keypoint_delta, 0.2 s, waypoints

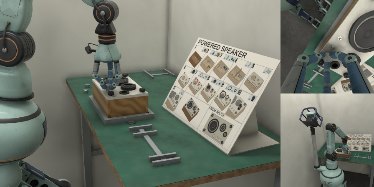R -111 358 1157, 0 100 0, 91 0 42, 15, tips 0 -15 146, 13 8 145, -14 7 146. Base. Camera 481, 0 32 95, 100 0 0

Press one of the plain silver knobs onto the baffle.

R500505500513500506487500494t500516492i480490487m522486485 B500500500
